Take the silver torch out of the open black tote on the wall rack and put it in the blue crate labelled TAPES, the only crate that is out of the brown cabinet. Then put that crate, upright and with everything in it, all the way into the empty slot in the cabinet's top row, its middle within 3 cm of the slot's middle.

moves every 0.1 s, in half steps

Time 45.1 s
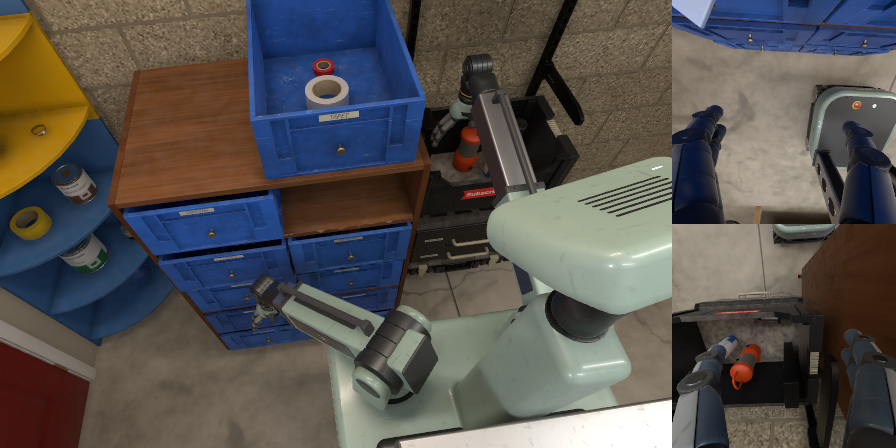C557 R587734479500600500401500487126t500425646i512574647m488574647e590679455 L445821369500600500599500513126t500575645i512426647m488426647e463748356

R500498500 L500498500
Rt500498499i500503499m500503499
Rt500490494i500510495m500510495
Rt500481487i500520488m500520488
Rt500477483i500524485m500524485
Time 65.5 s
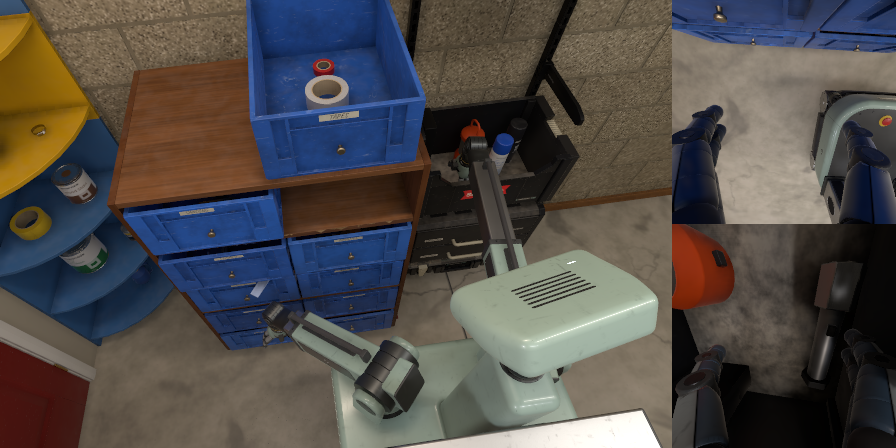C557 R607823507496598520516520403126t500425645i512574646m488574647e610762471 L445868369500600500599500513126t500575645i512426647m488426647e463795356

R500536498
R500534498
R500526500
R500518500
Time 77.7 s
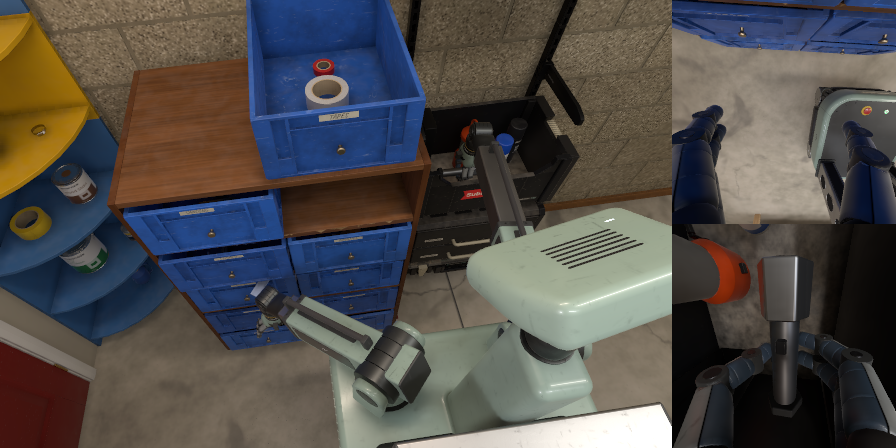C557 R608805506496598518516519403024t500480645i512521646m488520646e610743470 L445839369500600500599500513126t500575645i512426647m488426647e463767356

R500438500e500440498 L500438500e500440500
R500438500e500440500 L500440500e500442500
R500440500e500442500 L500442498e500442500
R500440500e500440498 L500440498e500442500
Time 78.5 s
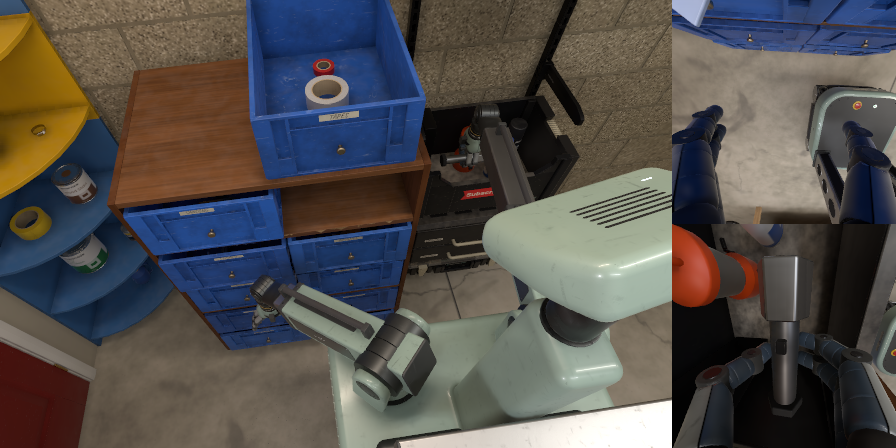C557 R608787506496598518516519403024t500480645i512521646m488520646e610725470 L445821369500600500599500513126t500575645i512426647m488426647e463749356

R500448498e502448498 L500448500e500450500
R502456498e502456498 L500458500e500456500
R502468500 L500470500
hold
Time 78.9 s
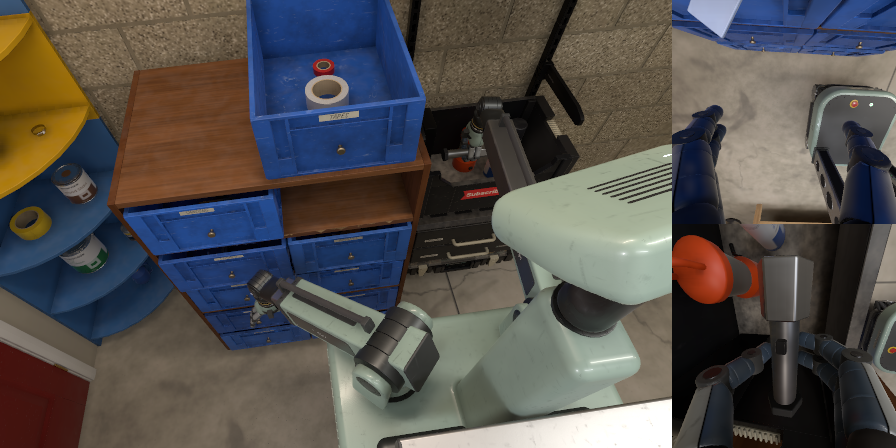C557 R608780506496598518516519403024t500480645i512521646m488520646e610718470 L445815369500600500599500513126t500575645i512426647m488426647e463742356

hold
R500494500
hold
hold
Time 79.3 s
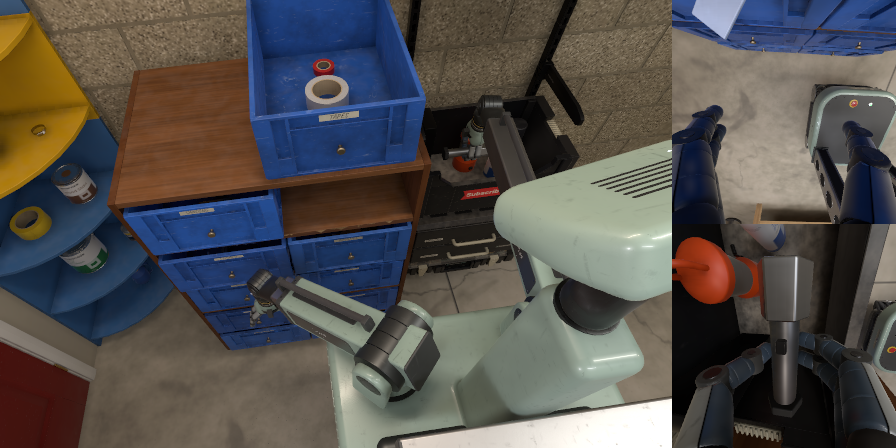C557 R608779506496598518516519403024t500480645i512521646m488520646e610717470 L445813369500600500599500513126t500575645i512426647m488426647e463741356

R493476493502496500500
R487456485504490500500
R480432478504484502500
R473416470506480501500
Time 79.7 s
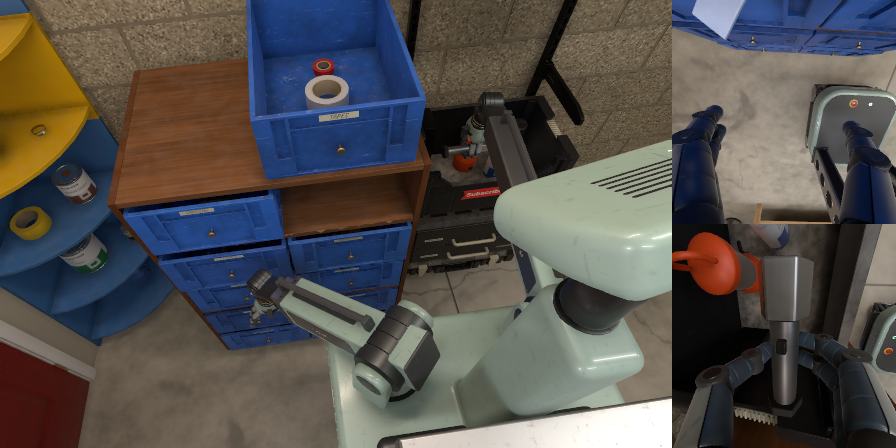C557 R606773504495598520522521405024t500480645i512521646m488520646e609713468 L445813369500600500599500513126t500575645i512426647m488426647e463741356

R469400463506474501500
R462384457508470501500
R460372451508466501500
R458366449510466501500
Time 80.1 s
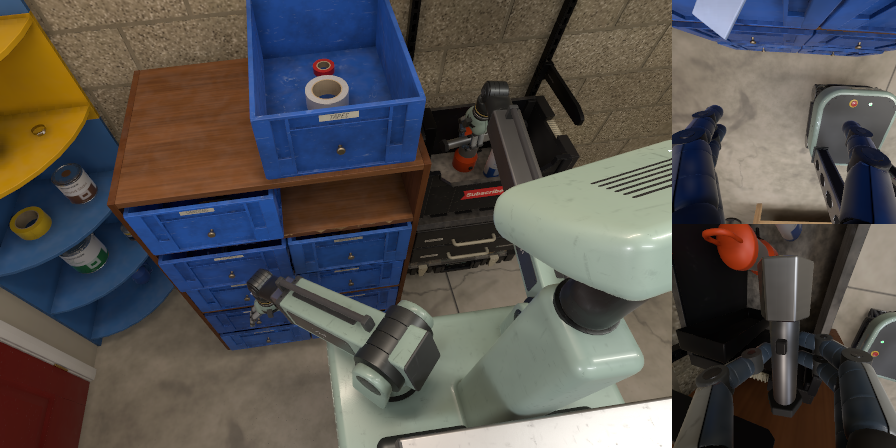C557 R600755498491597523536525410024t500480645i512521646m488520646e606699460 L445813369500600500599500513126t500575645i512426647m488426647e463741356

R455362446510464501500
R455362444512464501500
R455362444512464501500
R457362441512464501500
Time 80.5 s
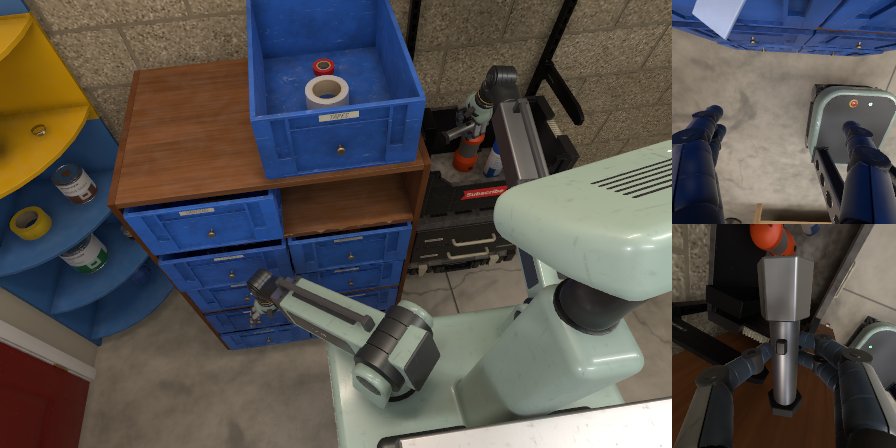C557 R593734489485595527553531421024t500480645i512521646m488520646e603682449 L445813369500600500599500513126t500575645i512426647m488426647e463741356

R457362441512464503500
R457364439512464503500
R457364439512464503500
R457364439514462503500
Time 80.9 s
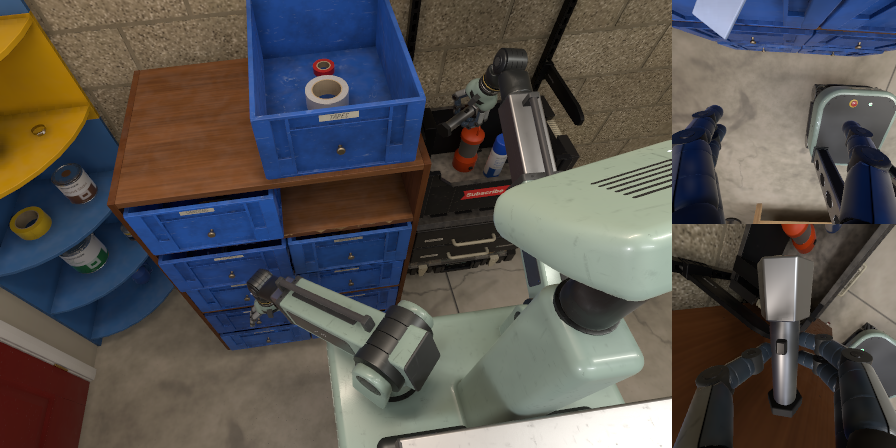C557 R586712480479593530566536435024t500480645i512521646m488520646e601666439 L445813369500600500599500513126t500575645i512426647m488426647e463741356

R457364437514462503500
R457364437514462503500
R457364437514464503500
R457364437514464503500
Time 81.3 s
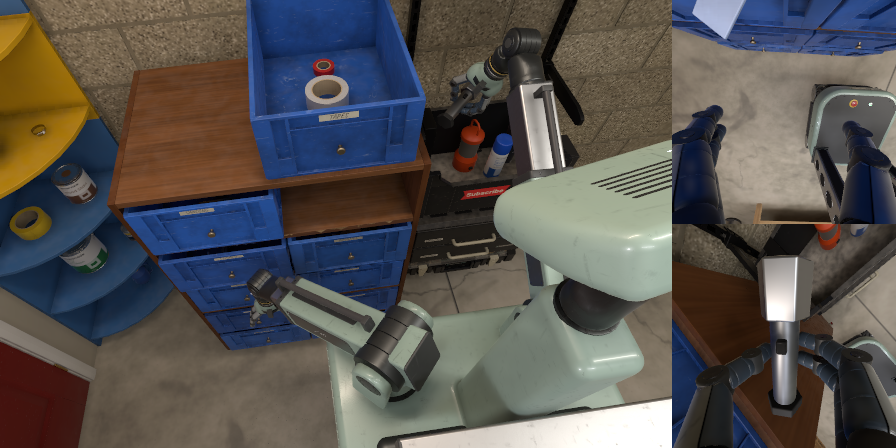C557 R579691470471590533577542453024t500480645i512521646m488520646e599650429 L445813369500600500599500513126t500575645i512426647m488426647e463741356

R457366437514464503500
R455366440514462503500
R453366442516462503500
R451364444516462503500
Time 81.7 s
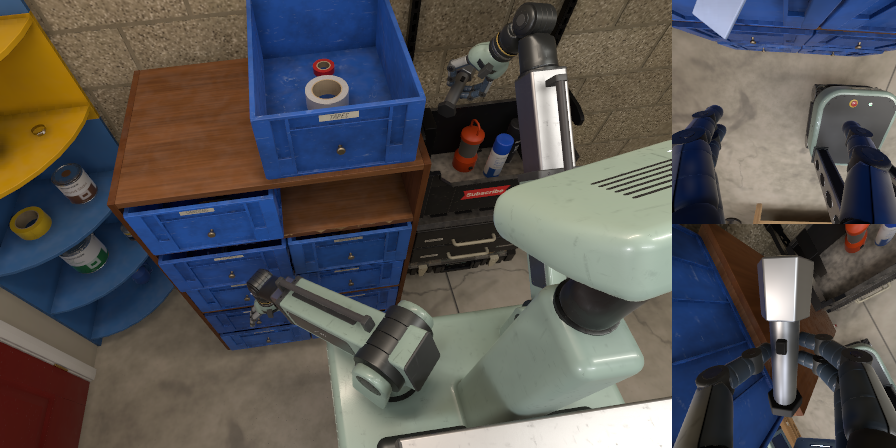C557 R571670461463587533584546473024t500480645i512521646m488520646e597634421 L445813369500600500599500513126t500575645i512426647m488426647e463741356

R449364448516462503500
R446362454516460503500
R441364463514458503500
R433364472516458503500
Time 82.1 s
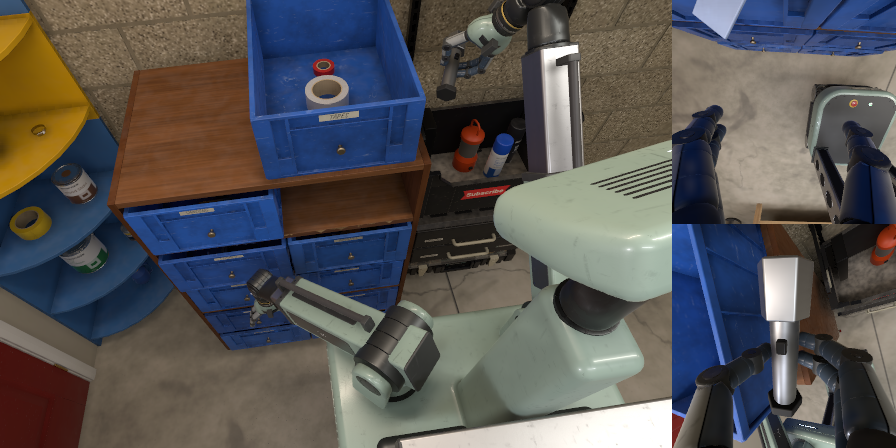C557 R563649453455584532587548495024t500480645i512521646m488520646e593617416 L445813369500600500599500513126t500575645i512426647m488426647e463741356

R422370479516458503500
R410380486518458500500
R393402489518458500500
R377426492520456496500
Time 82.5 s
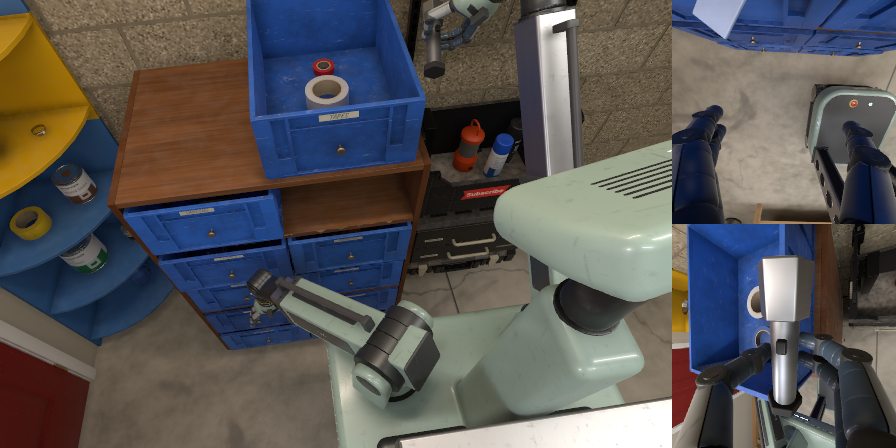C557 R548631451448581529586548520024t500480645i512521646m488520646e585601416 L445813369500600500599500513126t500575645i512426647m488426647e463741356

R365462492521456492500
R365496490523456488500
R377532490523458482500
R395558491520458476500
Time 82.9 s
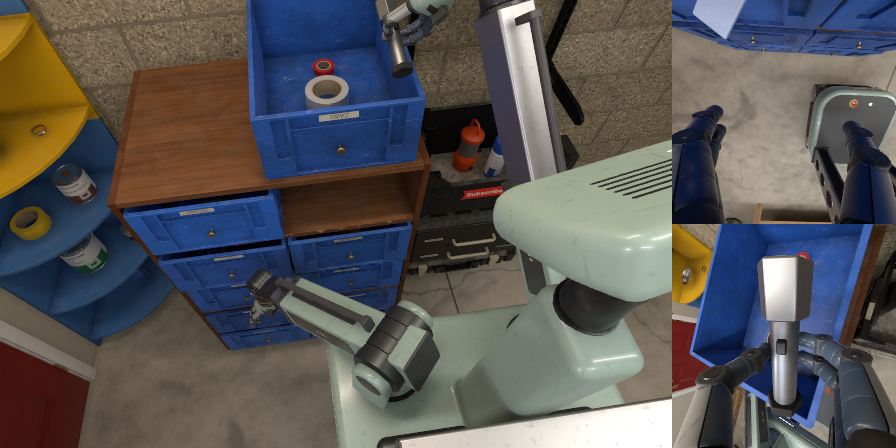C557 R527631449448581526581537545024t500480645i512521646m488520646e568598417 L445813369500600500599500513126t500575645i512426647m488426647e463741356

R417576489516460473500
R437588487512464471500
R455588486508468473500
R469584487506472473500
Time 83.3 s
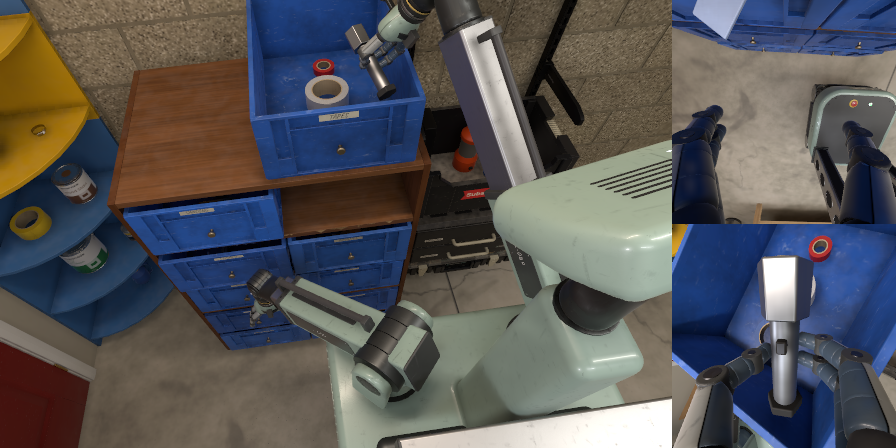C557 R518643447455587522576523561024t500480645i512521646m488520646e554607417 L445813369500600500599500513126t500575645i512426647m488426647e463741356

R479572488504476478500
R487560489502482482500
R493540493501488488500
hold
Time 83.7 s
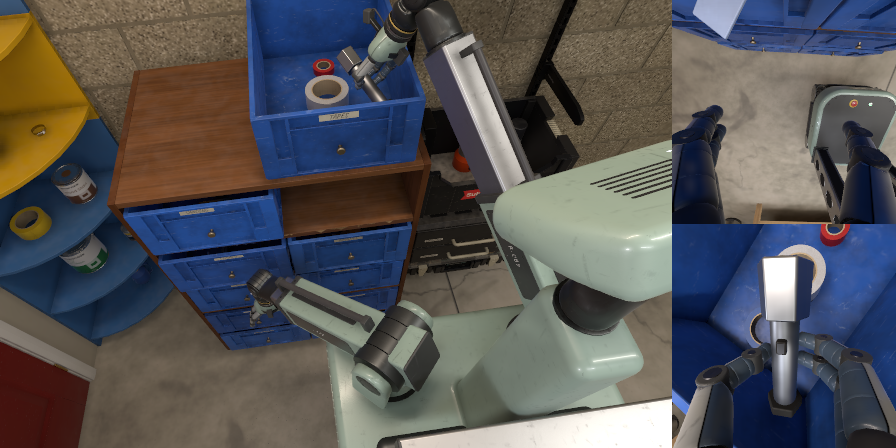C557 R515655445463591519570514570024t500480645i512521646m488520646e548614417 L445813369500600500599500513126t500575645i512426647m488426647e463741356

hold
hold
hold
R502512498502496496500
R500530498501494492500
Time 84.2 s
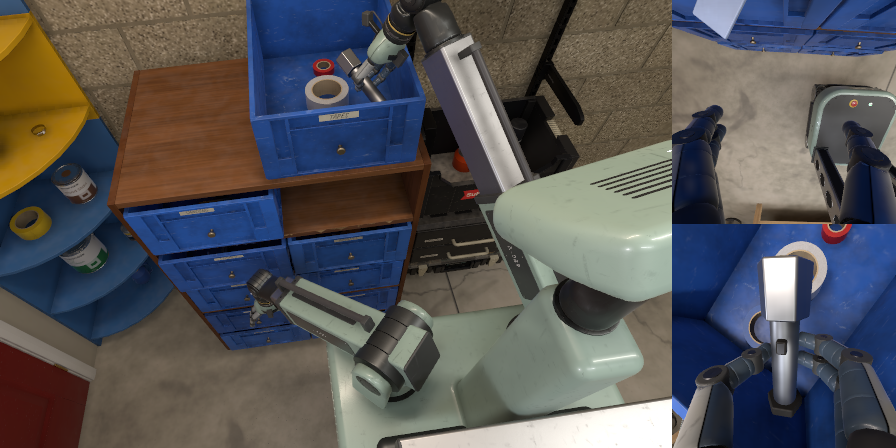C557 R515656445464591519570513570024t500480645i512521646m488520646e547615417 L445813369500600500599500513126t500575645i512426647m488426647e463741356

R500550496501490488500
R500562496501486486500
R501572494500482482500
R503578492500480480500
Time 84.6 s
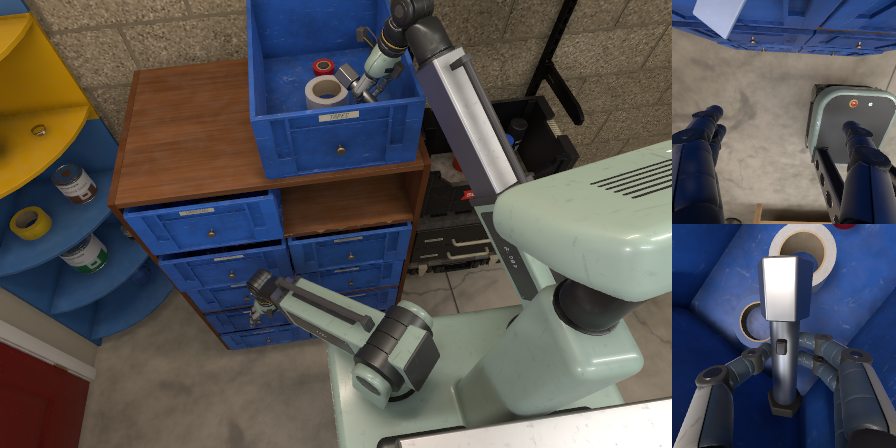C557 R514665445469594518566507575024t500480645i512521646m488520646e545622417 L445813369500600500599500513126t500575645i512426647m488426647e463741356

R505578490500482480500
R505574490498482480500
R505566490498484482500
R505556490499486486500
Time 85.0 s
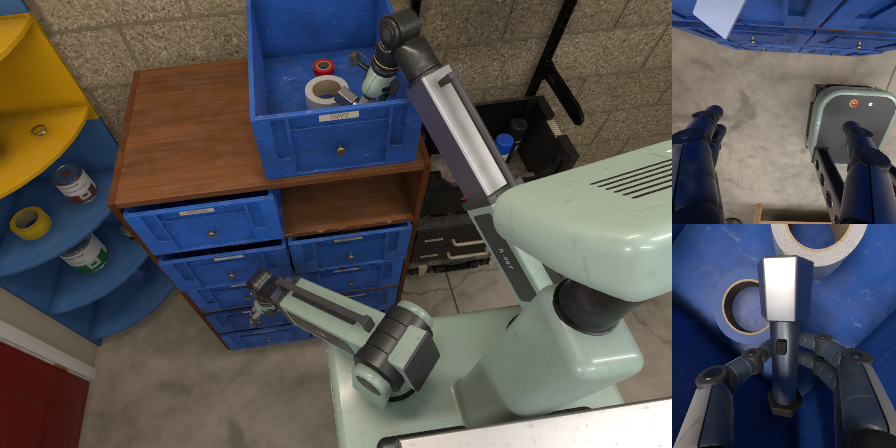C557 R515677443478596515558501581024t500480645i512521646m488520646e541631417 L445813369500600500599500513126t500575645i512426647m488426647e463741356

R505544492499488488500
R503534494499490492500t500514495i500488496m500489496
R504522496499494494500t500505499i500496499m500496499
Rt500499500i500501500m500501500
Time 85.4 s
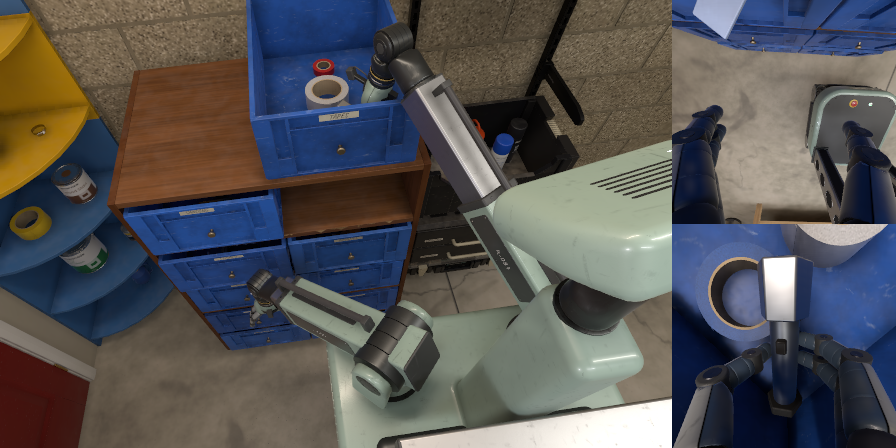C557 R516684442483598513553498584025t500479645i512522646m488521646e539636416 L445813369500600500599500513126t500575645i512426647m488426647e463741356

Rt500497500i500503500m500503500
Rt500496499i500505500m500505500
Rt500492500i500507500m500508500
Rt500494500i500505500m500506500
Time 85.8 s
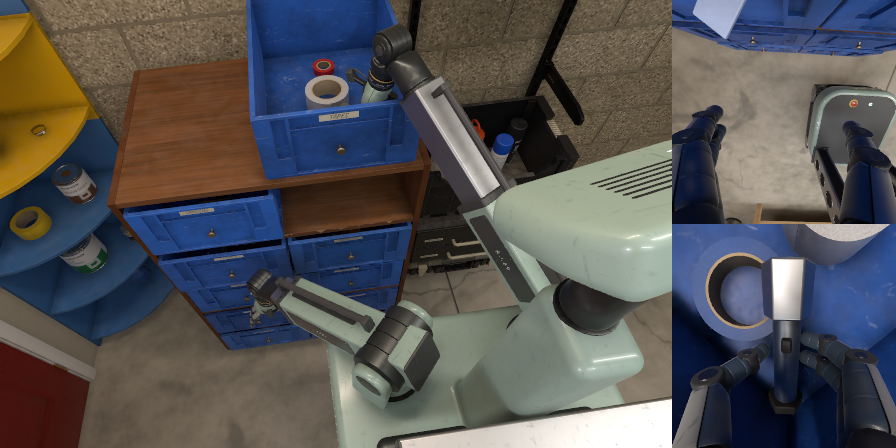C557 R516684442483598513553498585035t500474645i512527647m488526646e539637416 L445813369500600500599500513126t500575645i512426647m488426647e463741356

Rm500503500
hold
Ri500499500
Ri500499500
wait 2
R503474506502502504500 L498482504504496498500t500497501i500502501m500502501
R503446510505502510500 L493464507509494493500t500492503i500506502m500506502
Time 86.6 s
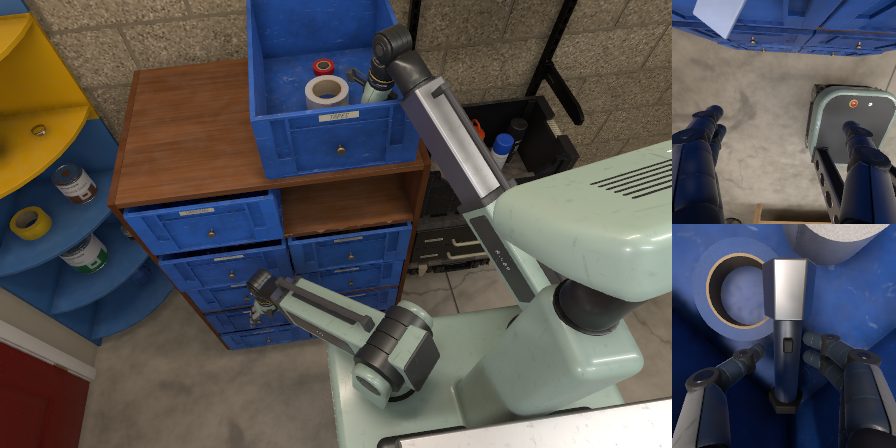C557 R516684442483598513553498585041t500471645i512529647m488529646e539636416 L445813369500600500599500514126t500575646i512426647m488426647e463741356

R499412514506504518500 L487444511513490491500t500496501i500503501m500503501
R491392513506504528500 L483434513517488489500t500489504i500509503m500509503
R477384510509502537500 L483426515519486488500t500499498i500502499m500502499
R466390503510500545500t500499500i500501500 L483424515519486486500
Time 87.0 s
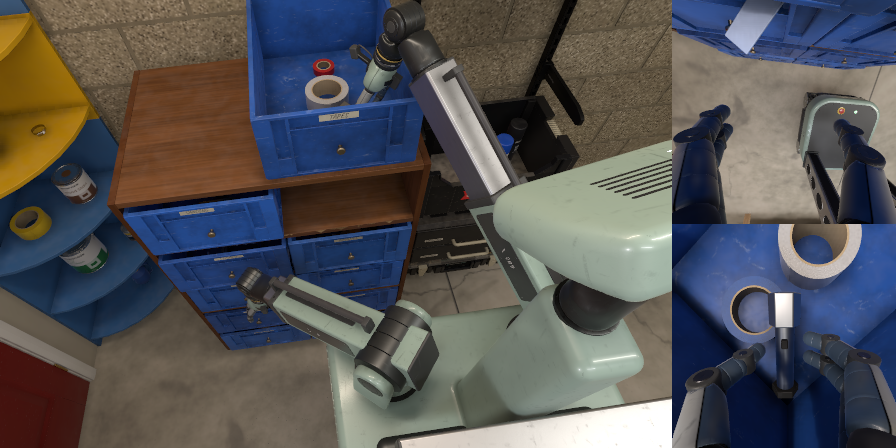C557 R514669444471594517555502584041t500471645i512529647m488529646e544625416 L443804371505599509598493519115t500565649i512434649m488434649e459734353

R455402494510500549500 L483424513519486486500t500503497i500499498m500499498
R452414484508498551500t500497500i500502500m500502500 L483426513519488488500t500499499i500501499m500501499
R450424478509498553500 L483430513519488488500t500496499i500503499m500503499
R452432474509498553500t500497500i500503500m500503500 L485432511519488488500t500495500i500503500m500503500
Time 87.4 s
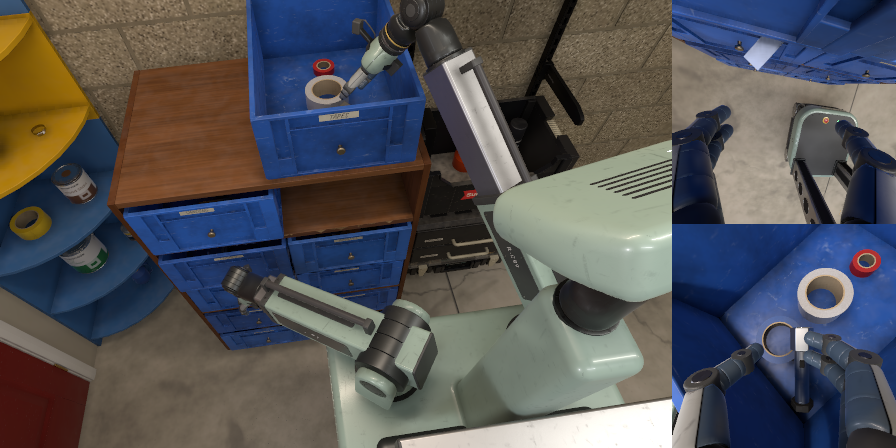C557 R506654442447582521552512584045t500468645i512530647m488530646e549619413 L440792374511597520596484525114t500566646i512435647m488435647e454726350

R451438472509496553500 L485432511519488488500i500504500m500504500
R453440468509496553500t500497500i500503500m500503500 L485432511517488489500t500497501i500503501m500503501
R455444466509494553500 L485432511517488489500t500487502i500511502m500511502
R457444464511494553500t500497500i500503500m500503500 L487434509517488489500t500498500i500504500m500504500
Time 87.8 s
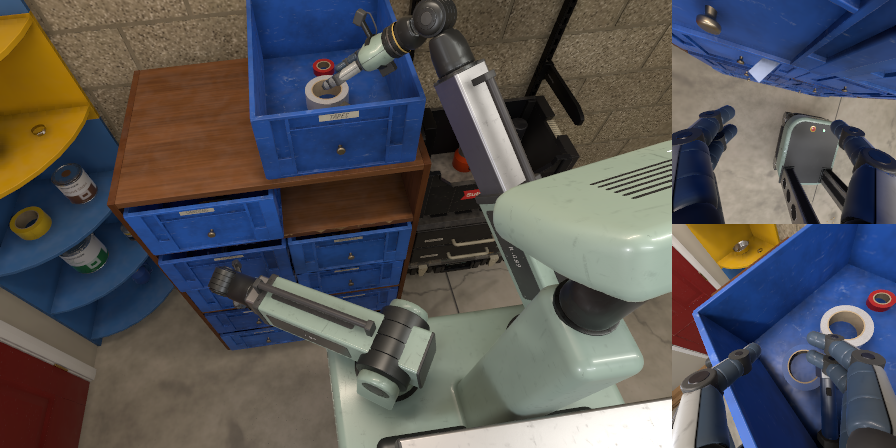C557 R498645437426563523546522586051t500465645i512533646m488533646e554622407 L438782376515594530592476529102t500559647i512440648m488440648e451720347

R459446463511494553500 L487434509517488489500t500500499
R461448463513494553500t500497500i500503500m500503500 L487432509517488490500t500502498i500500498m500500498
R465450465513494553500 L487432509517490489500t500499499i500502499m500502499
R467450467513496553500t500497500i500503500m500504500 L487432509519490488500t500497500i500503500m500503500
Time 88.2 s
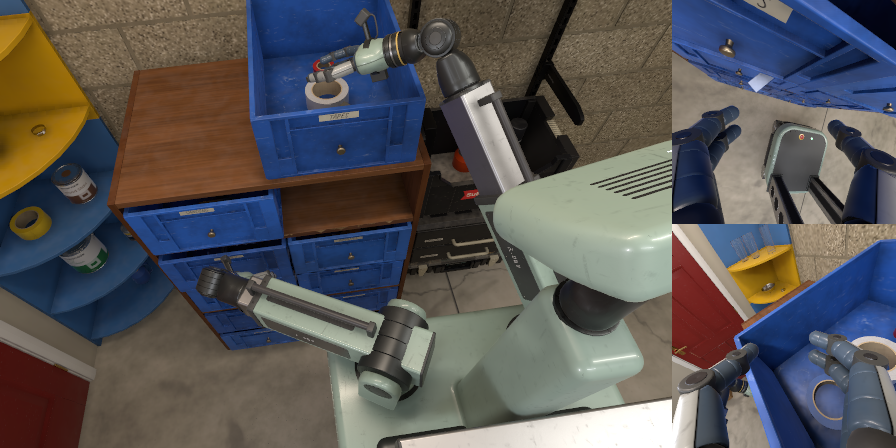C557 R490636431411538523536529589056t500463645i512536646m488536646e556628401 L435771377518590539589468533097t500558645i512444647m488444647e447714344

R471450466513496553500 L487432509519490488500t500497500
R473450468515498553500t500497500i500504500m500503500 L487430509519488488500t500490501i500508501m500508501
R477454470515500553500i500503500 L487428507519488488500t500497500i500504500m500504500
R480456472515502553500t500497500i500504500m500503500 L487428507519488488500t500498500i500503500m500503500
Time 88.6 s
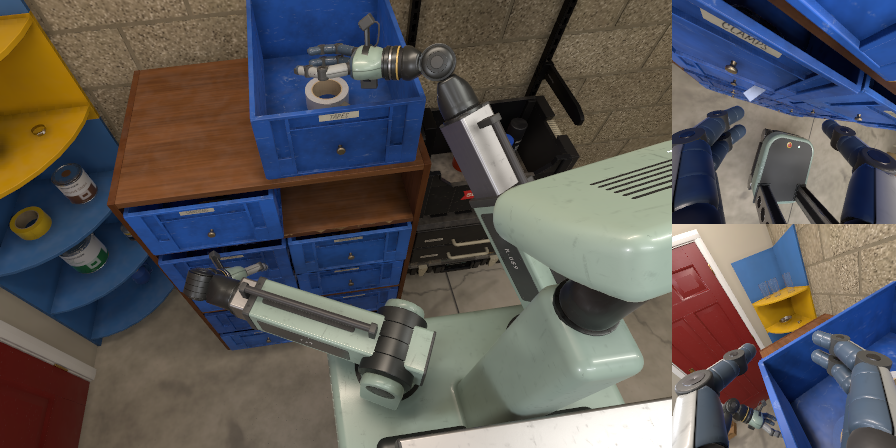C557 R485628426403510524526531592062t500460645i512539646m488539646e556636395 L433761379521584550585459534085t500551646i512449647m488449647e444708340

R482456473513504553500 L487426507519488488500i500502499m500502499
R484458473513506553500t500496500i500503500m500504500 L485424507519488488500t500498500i500504500m500504500
R486464477510510551500 L485422507519488488500t500497500i500504500m500504500
R488468481508516551500t500496500i500504500m500504500 L485418507521488488500t500496500i500505500m500505500
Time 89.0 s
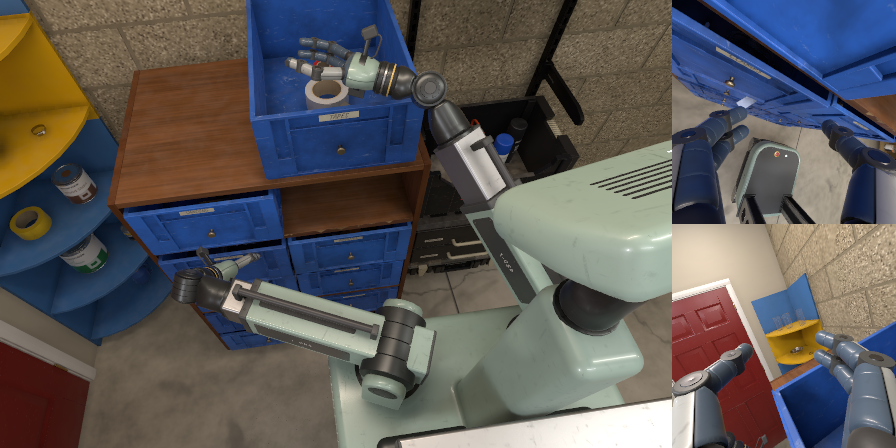C557 R482620422405481526519531593069t500456645i512542646m488542646e553646390 L431749380522577559580450535081t500550646i512453647m488453647e441702337

R487480485502522548500 L485412507523488486500t500496500
R483494487496526545500t500497500i500504500m500504500 L482406506525486484500t500491500i500504500m500504500
R477516488487530537500 L480396506525486484500t500497500i500505500m500505500
R471530484479534532500 L480390506527484482500t500493500i500505500m500505500
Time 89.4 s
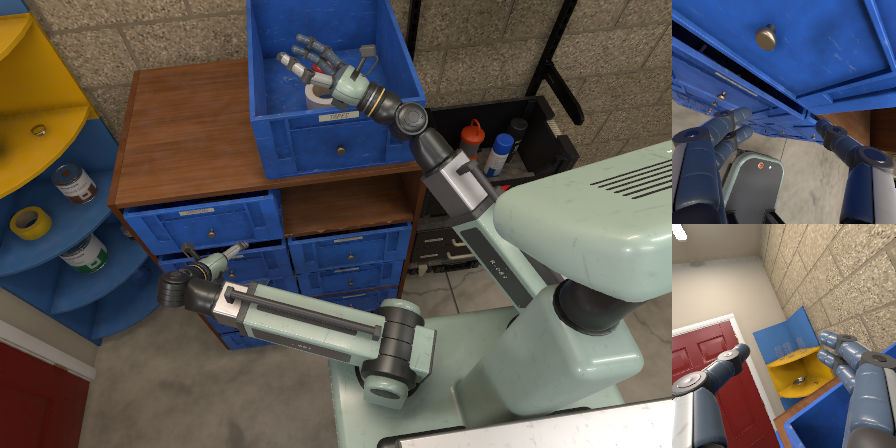C557 R480618419417459537522536590076t500453645i512546647m488546646e546655382 L428735381523568570573440534069t500543646i512458647m488458647e438696333

R469530471472534530500 L478384506529484481500t500496500i500505500m500505500
R474520456471534531500 L478382504531484481500t500496500i500505500m500505500
R487502443471534531500 L478382504531484481500t500495500i500505500m500505500
R497494440468534527500 L480384502529486481500t500495500i500505500m500505500
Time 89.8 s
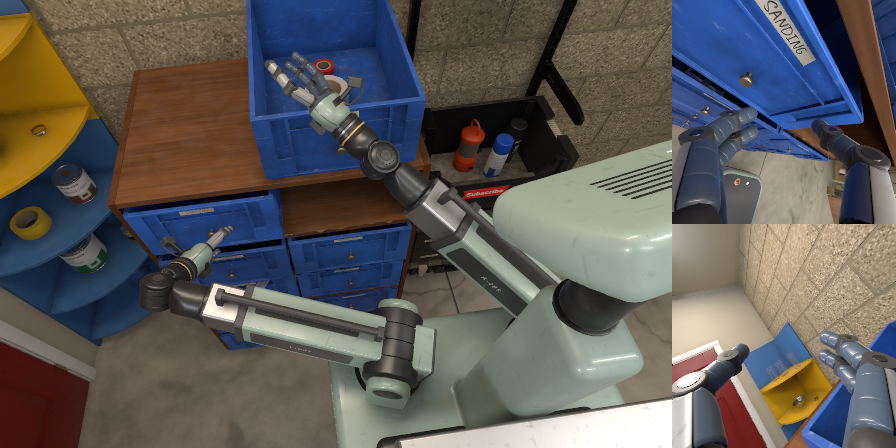C557 R476621414433453557530553579077t500452645i512547646m488547646e536661367 L424716382522554581564429530058t500539646i512463647m488463647e435688328

R505498445464532519500 L482388502527486482500t500495500i500505500m500505500
R508506453459530510500 L484396501525488484500t500495500i500505500m500505500
R507518459456526500500 L484404501523488484500t500494500i500505500m500505500
R505526463453522494500 L486410501523490486500t500494500i500505500m500505500
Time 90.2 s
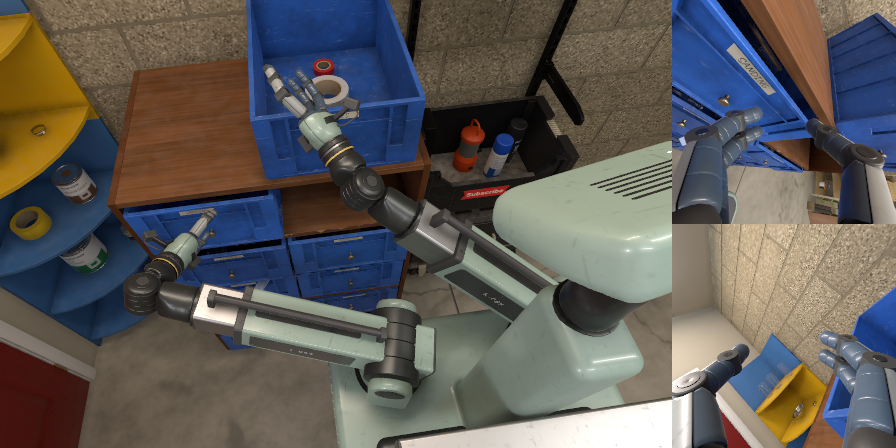C557 R477622406447463576537570560078t500452645i512547646m488547646e529657352 L421699382520540589555420524046t500532646i512469647m488469647e433681324

R503532462451518490500 L486414501521490486500t500493498i500506499m500506499
R501534462449516488500 L488418501521490486500t500486496i500511497m500511497
R501536460449512486500 L488418499519490486500t500499500i500501500m500501500
R500536458448510484500 L488420499519490486500t500504502
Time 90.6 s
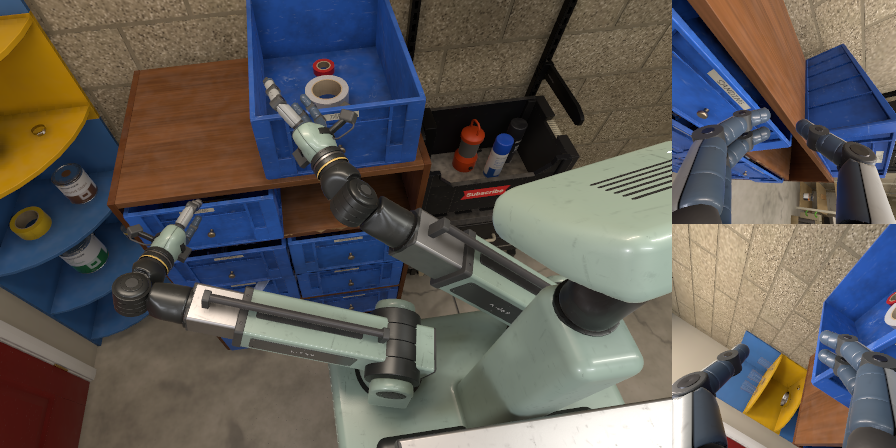C557 R477628401453487588546581536078t500452645i512547646m488547646e526649342 L419686382518529594547414517027t500522644i512477645m488477645e432676322

R502536454448508484500 L488422499519492488500
R502534452448508484500 L488422499519492488500
R504532453451508486500 L488428499519492488500t500501500
R502530456455506486500 L490432499517492489500
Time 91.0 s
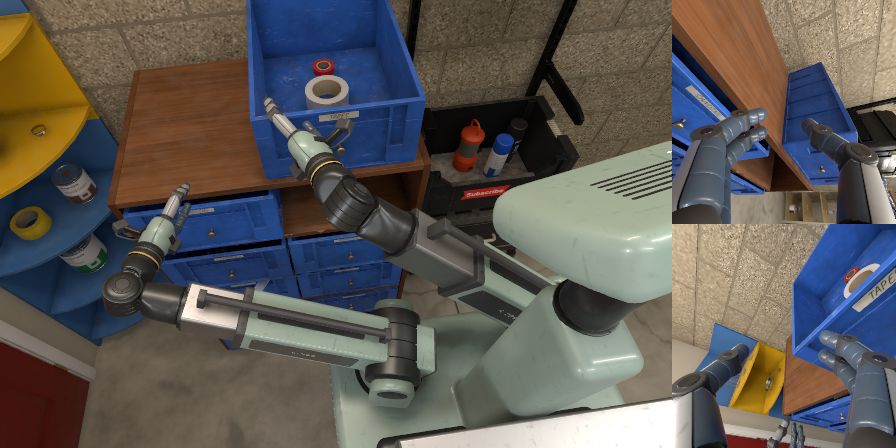C557 R477634393458515589554583512078t500452645i512547646m488547646e523640336 L416674382515518597541409510037t500528646i512474647m488474647e431671320

R505524461461506489500 L492442499513494491500
R503518468467504491500 L494454499511496493500
R504512480 L496468500
L500482500
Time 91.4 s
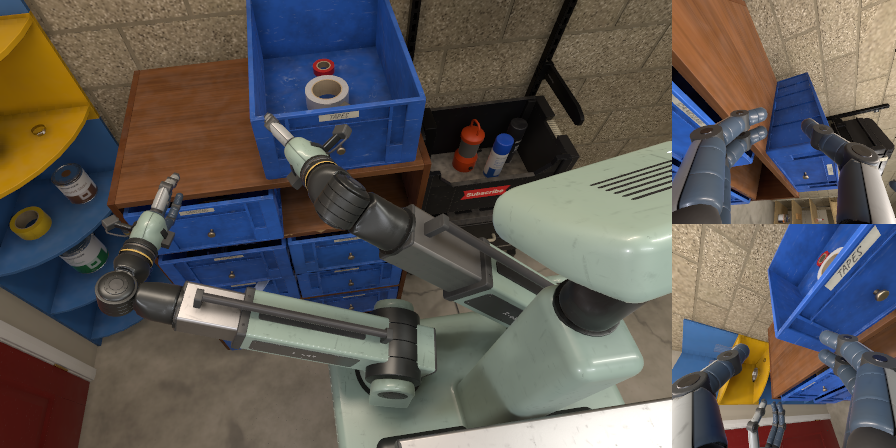C557 R477638388461533586559581496078t500452645i512547646m488547646e521633333 L415667381513511598537407506037t500528646i512474647m488474647e430668319

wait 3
R502498502
hold
hold
L504498504
R504500504
L504496506
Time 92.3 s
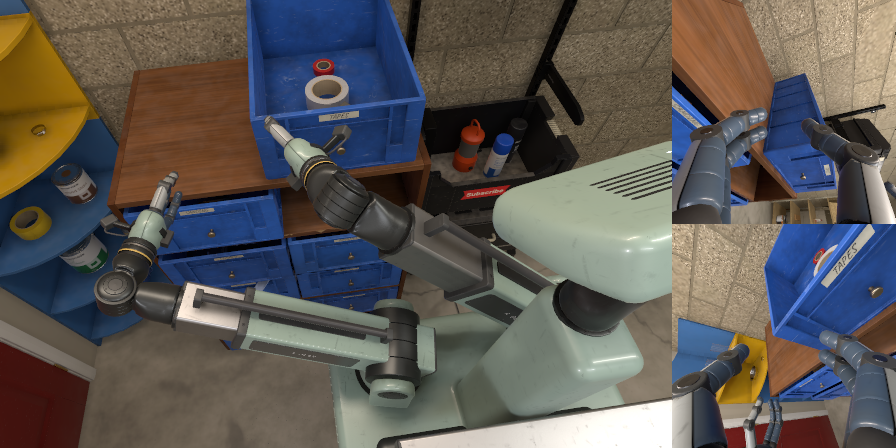C557 R477639387461536585559580493078t500452645i512547646m488547646e520632333 L415665381513510599537407505037t500528646i512474647m488474647e430668319

hold
hold
L502498502
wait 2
R502500502 L502500502
R502506502e500506500 L502506502e502508500
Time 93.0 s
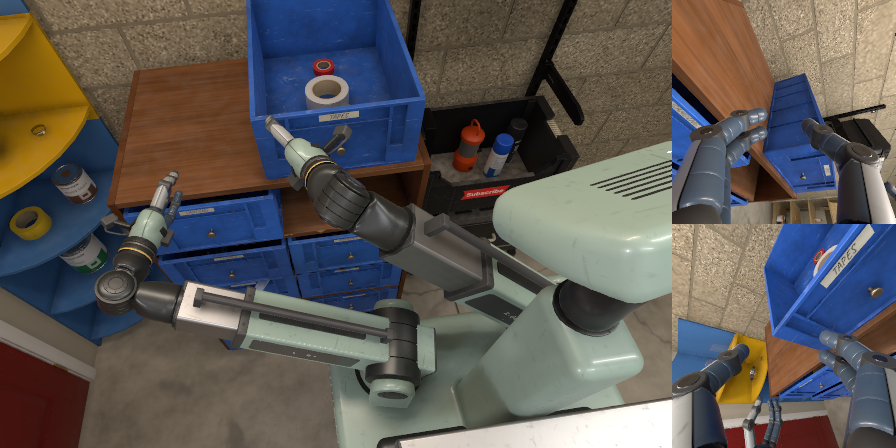C557 R477639387461536585559580493078t500452645i512547646m488547646e521633333 L415665382513510599537407505037t500528646i512474647m488474647e430668320

R502516502e500514500 L502516502e504518500
R502528502e500526502 L502528502e504530500
R502538502e500538502 L502538502e502540500
R502550504e500548502 L502550502e504552500
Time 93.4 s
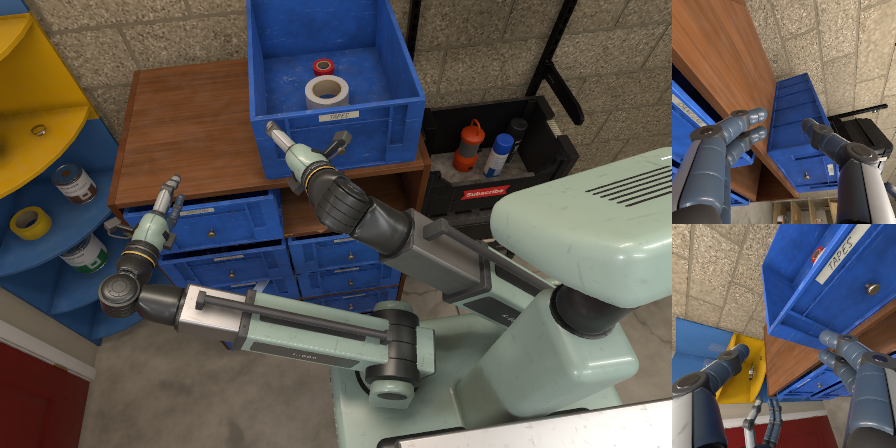C557 R477643387461536585559580493078t500452645i512547646m488547646e521636333 L415669382513510599537407505037t500528646i512474647m488474647e430672320

R502558504e500556500 L502558502e504560498
R502562502e500560500 L502562502e504564498
R502558502e500558500 L502558502e502560500
R502558502e500558500 L502558502e502560500
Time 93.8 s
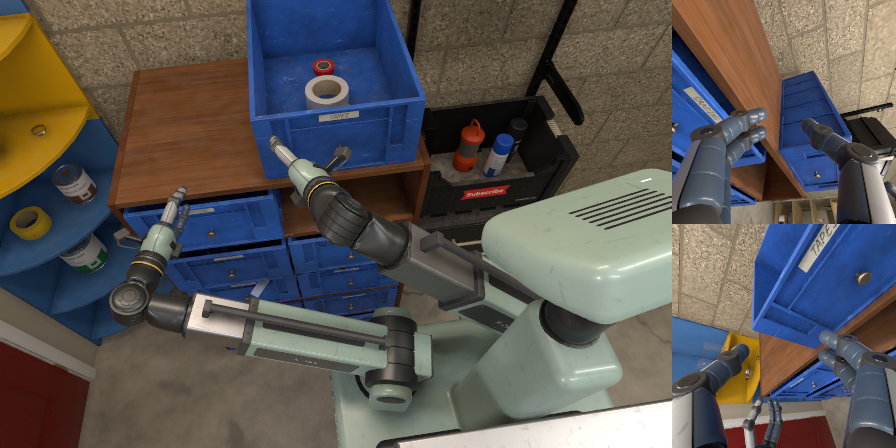C557 R477651387461536585559580493078t500452645i512547646m488547646e521646333 L415677382513510599537407505037t500528646i512474647m488474647e430681320

R504556502e500556500 L502556502e502560500
R504554502e500554500 L502554502e504558498
R504558502e500558500 L502558502e502560500
R502554502e500552500 L504552502e504556500
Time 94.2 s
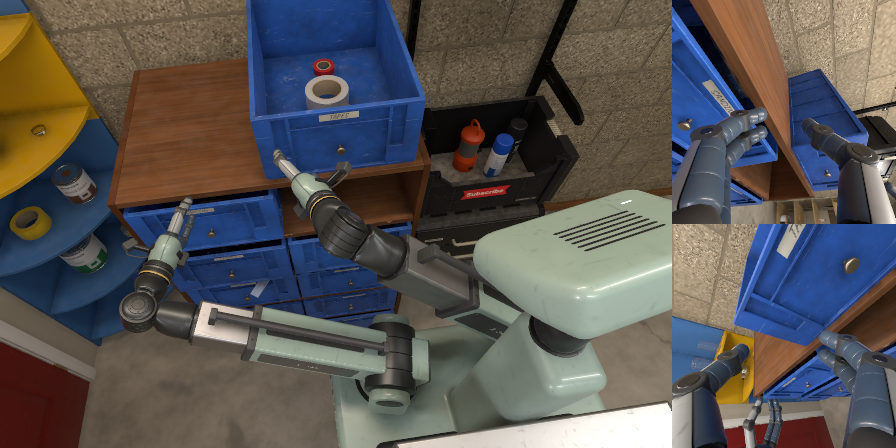C557 R478661387461536585559580493078t500452645i512547646m488547646e521655333 L415688382513510599537407505037t500528646i512474647m488474647e430690320

R502548502e498550500 L504548502e504550500
R502546502e498546500 L502546502e504550498
R502552502e498552500 L502550502e502554500
R502554502e500552500 L502552502e502556500
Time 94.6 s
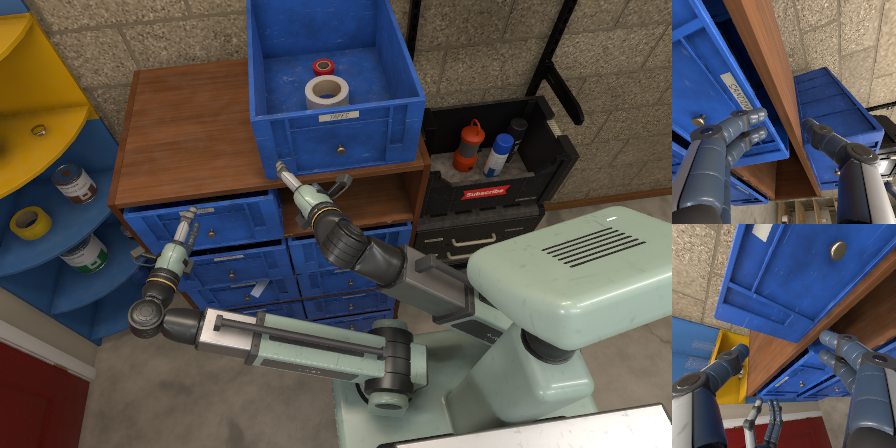C557 R477668387461536585559580493078t500452645i512547646m488547646e521663333 L415695382513510599537407505037t500528646i512474647m488474647e430698320

R502550502e500550500 L502550502e502552500
R502544502e498546500 L502546502e502548500
R502546502e498546500 L502546502e502550500
R502544502e500544502 L502544502e502548500
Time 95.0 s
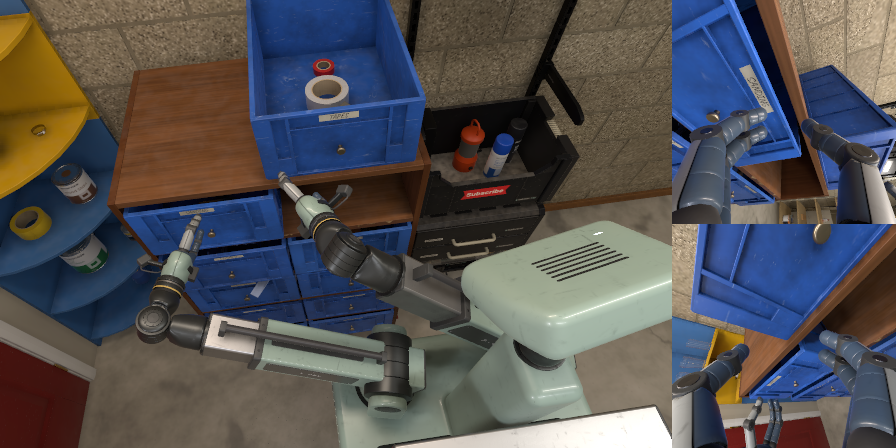C557 R477677387461536585559580493078t500452645i512547646m488547646e521671333 L415704382513510599537407505037t500528646i512474647m488474647e430706320

R502550502e500550500 L502548502e502550500
R502550502e500550500 L502548502e502552500
R502556502e500556500 L502554502e502558500
R502556502e500556500 L502556502e502558500
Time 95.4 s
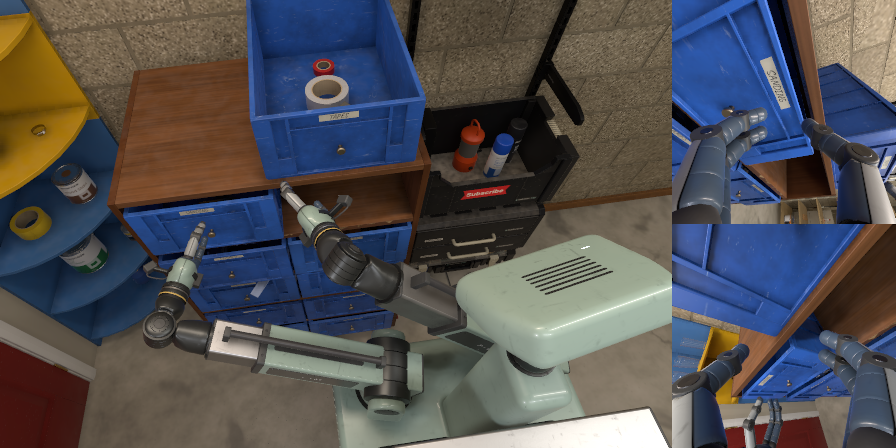C557 R477685387461536585559580493078t500452645i512547646m488547646e521679333 L415712382513510599537407505037t500528646i512474647m488474647e430714320

R502556502e500556500 L502556502e502558500
R502552502e500552500 L502552502e502554500
R502548502e500548500 L502546502e502550500
R502550502e500550500 L502548502e502552500
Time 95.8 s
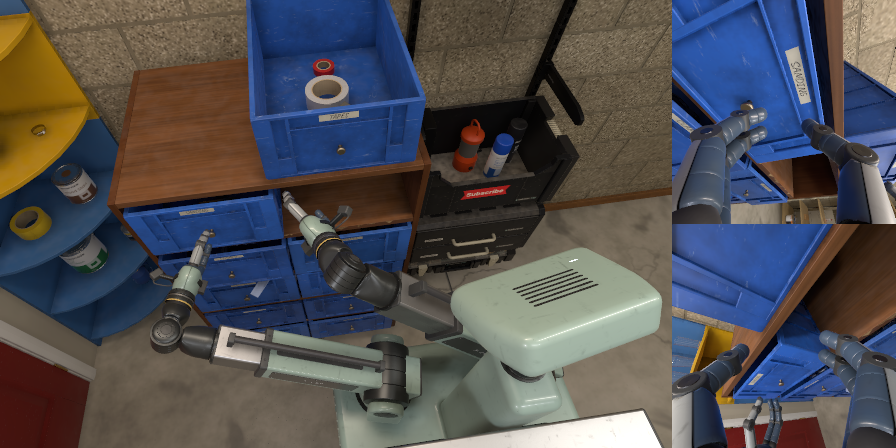C557 R477694387461536585559580493078t500452645i512547646m488547646e521688333 L415720382513510599537407505037t500528646i512474647m488474647e430723320

R502552502e500552500 L502552502e502556500
R502554502e500554500 L502554502e502558500
R502550502e500552500 L502552502e502556500
R502544502e498546500 L502544502e502548500
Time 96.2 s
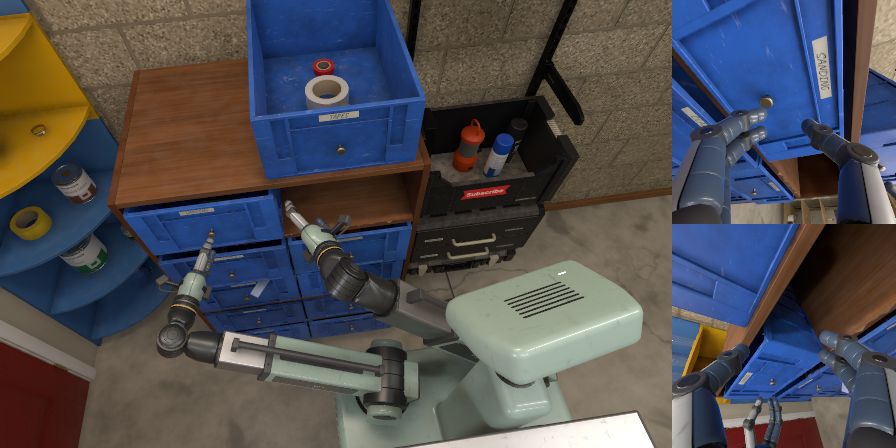C557 R477702387461536585559580493078t500452645i512547646m488547646e521696333 L415729382513510599537407505037t500528646i512474647m488474647e430731320

R502534502e500534500 L502532500e502536500
R502522502 L502520500
hold
L502504502
